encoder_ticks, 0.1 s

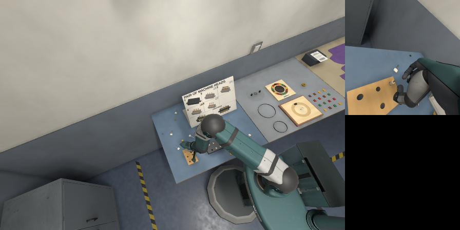R joints 42 61 119 -37 0, 416 -303 52, 0 0 -100, 74 -67 0, 11, tips 17 29 106, 18 65 108, 7 44 74. Torso joints 878. Base. Camera 409 46 1205, 6 -50 -87, -98 12 -13
2529,2741,3400,1631,2048,11,17,29,106,18,65,108,7,44,74,878,0,0,2048

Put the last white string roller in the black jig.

2516,2759,3378,1635,2052,10,17,28,107,17,64,108,7,43,73,878,0,0,2048
